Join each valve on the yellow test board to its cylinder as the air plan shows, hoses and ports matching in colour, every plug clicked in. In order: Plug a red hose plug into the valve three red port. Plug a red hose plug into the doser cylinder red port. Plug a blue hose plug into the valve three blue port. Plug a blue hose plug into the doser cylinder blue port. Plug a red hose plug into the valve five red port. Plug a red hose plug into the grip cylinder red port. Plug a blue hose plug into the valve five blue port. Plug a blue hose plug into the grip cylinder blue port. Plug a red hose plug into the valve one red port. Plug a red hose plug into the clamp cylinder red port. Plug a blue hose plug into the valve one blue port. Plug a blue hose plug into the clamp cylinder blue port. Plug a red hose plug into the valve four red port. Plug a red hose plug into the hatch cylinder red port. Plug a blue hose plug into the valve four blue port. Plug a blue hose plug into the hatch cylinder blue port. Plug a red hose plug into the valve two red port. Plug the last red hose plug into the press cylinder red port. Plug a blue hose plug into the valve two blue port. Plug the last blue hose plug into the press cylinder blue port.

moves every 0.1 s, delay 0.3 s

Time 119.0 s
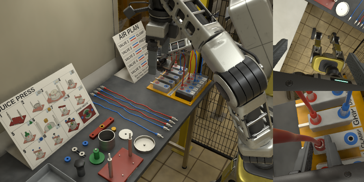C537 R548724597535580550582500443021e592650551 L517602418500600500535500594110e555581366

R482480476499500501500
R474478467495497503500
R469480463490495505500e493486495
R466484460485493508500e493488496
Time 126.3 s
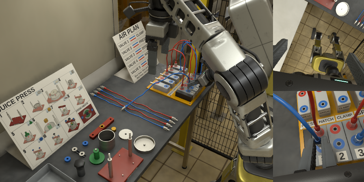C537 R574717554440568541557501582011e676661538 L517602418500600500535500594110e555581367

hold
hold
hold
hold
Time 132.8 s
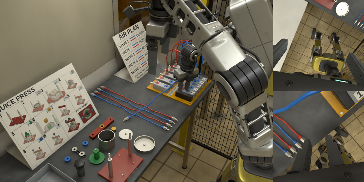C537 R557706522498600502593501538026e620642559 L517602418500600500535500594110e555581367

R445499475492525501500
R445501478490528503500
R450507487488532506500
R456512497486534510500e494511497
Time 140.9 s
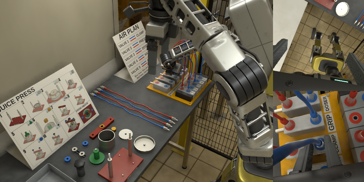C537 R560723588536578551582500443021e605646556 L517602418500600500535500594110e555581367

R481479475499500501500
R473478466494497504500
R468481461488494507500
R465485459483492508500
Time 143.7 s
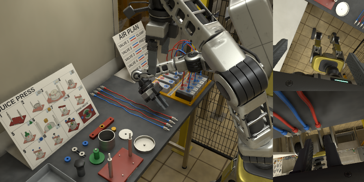C537 R539727514564561454558500582021e571668530 L517602418500600500535500594110e555581367

R510515493
R506513496
R503509498
R502505499
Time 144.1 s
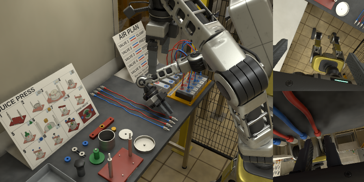C537 R546734509565561455557500582021e575669534 L517602418500600500535500594110e555581367

hold
R500501500
R500501500500500500478
hold
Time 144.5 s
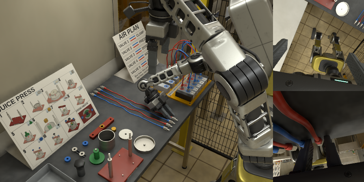C537 R547737508565561455557500582021e576672534 L517602418500600500535500594110e555581367

hold
hold
hold
hold
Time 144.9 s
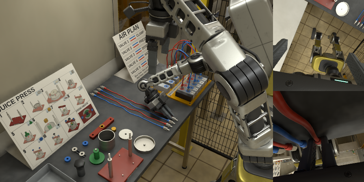C537 R547738508565561455557500582011e576672534 L517602418500600500535500594110e555581367

R500487500501500501500
R501473500502500502500
R504463501504500506500
R508458502507500511500
R511453502511501516500
R514450502513501519500
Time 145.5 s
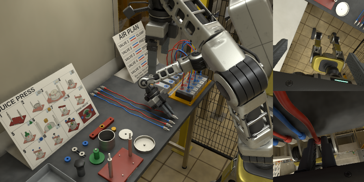C537 R547732508564563456557500582011e578668538 L517602418500600500535500594110e555581366

R517451503515500521500
R518453506516500522500e543468518
R521463512516500523500e548475515
R525476519516499524500e555487512
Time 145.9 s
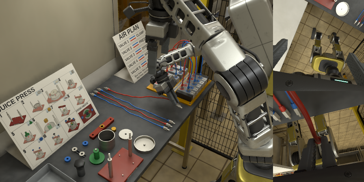C537 R552712509547582467558500582011e593653551 L517602418500600500535500594110e555581367

R528495527517499524500e565499509
R530510534516500523500
R530519537512500519500
R529523540509500515500
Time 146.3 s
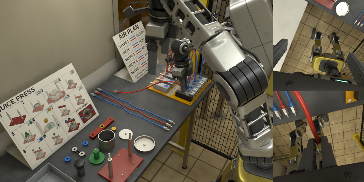C537 R561696515514599490558500582011e615643558 L517602418500600500535500594110e555581366

R527521543507499513500
R525517545507499514500
R523512545511500514500e560503463
R521508546514502514500e549503464 Le500501501
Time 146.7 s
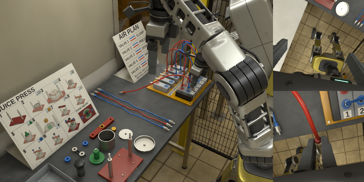C537 R574703531484598509557502582011e648647556 L517602418500600500535500594110e555581367

R519507546512502512500e536501467
R518507547508501509500e526498474
R517507547506500508500e518500480
R515506547505500508500e511499487
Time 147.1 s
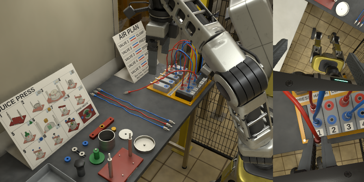C537 R584709550464590524557501582011e675649541 L517602418500600500535500594110e555582367

R503506541504501506500e499501501
R489505533e487504515
R480506525501500501500
R478508518
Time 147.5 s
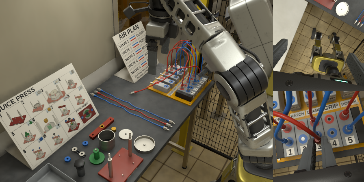C537 R591712571453582533557500582011e684648532 L517602418500600500535500594110e555581367

R486512510
R495515503
R499514500
R500512500
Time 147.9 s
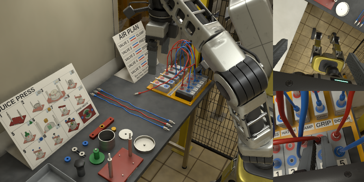C537 R585715583450580535557500582011e676649540 L517602418500600500535500594110e555581367

R500508499
hold
hold
hold
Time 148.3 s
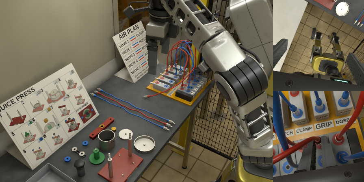C537 R583721584450579535557500582011e673649542 L517602418500600500535500594110e555581367

hold
R501508500
R501513499
R501516499
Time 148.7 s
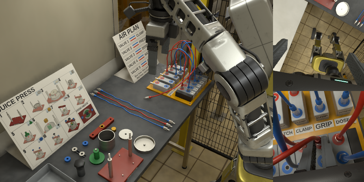C537 R583721584450579535558500582011e673649542 L517602418500600500535500594110e555581367

R502518499
R502518500
hold
hold
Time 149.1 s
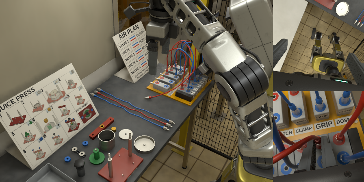C537 R583722583449578536557500582011e673650543 L518602417500600500535500594110e555581367

R501508500e499502501
R501503500498500497515
R501501500
hold
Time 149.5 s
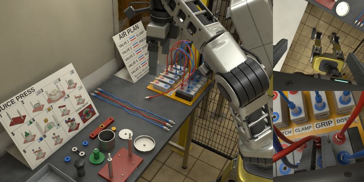C537 R583723583448578536557500582011e673650543 L518602417500600501535500594110e555581367

hold
R502498498
R513490492
R524481484
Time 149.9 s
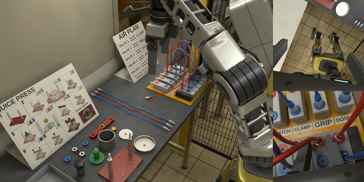C537 R584724583450579535557500582026e673650543 L517602418500600500535500594110e555581367

R529477478e532494468
R526478475498501499500e528494470
R510482467494504495500
R492487458491507491500
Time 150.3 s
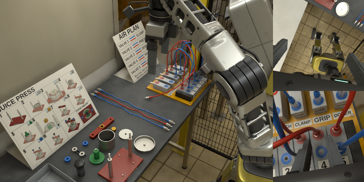C537 R589719580450579535557500582026e679649537 L517602418500600500535500594110e555581367

R478491453488510488500
R472494452487511486500e457505544
R469496451486511486500e443506549
R467495452486512487500
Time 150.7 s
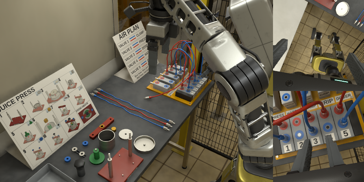C537 R594711565458585531562502578026e685646531 L518602418500600500535500594110e555581367

R464494455486515487500
R460494462485519488500
R454493474486526492500
R450493487487532495500
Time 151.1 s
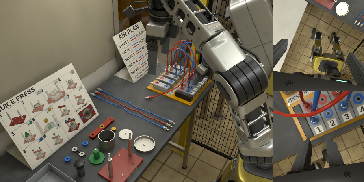C537 R581709544481596518575503566026e661648550 L517602418500600500535500594110e555581367

R450493498488534497500e451495502 Le499500500
R453495505490535499500e461495499
R459497509492536502500
R465500509492536504500
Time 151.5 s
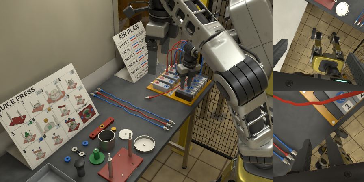C537 R561706532498600501595502533026e630647559 L517602418500600500535500594110e555581367

R471503510492536505500
R475506510492536506500
R479507510493536508500
R483508511494536509500
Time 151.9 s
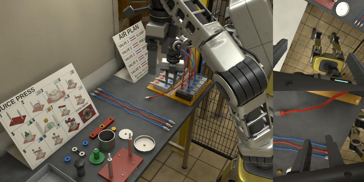C537 R543704535494599488598504479026e617646558 L517602418500600500535500594110e555581366

R486510511494536509500
R488511510494535509500
R489512510494535509500e510501501
R490512510494536510500
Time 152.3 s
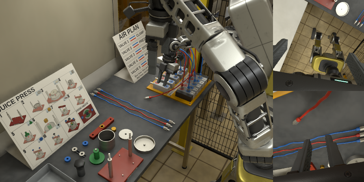C537 R533707540476596486571508430026e618649559 L517602418500600500535500594110e555581366

R489513510494536510500
R490516509495534509500
R492521506496526507500
R495524504497517505500
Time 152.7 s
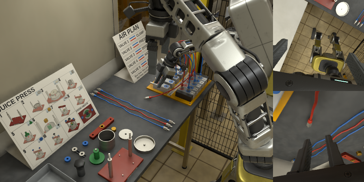C537 R528712544457590495524507403026e622650559 L517602418500600500535500594110e555581366

R498516503498509502500
hold
R500500500
hold
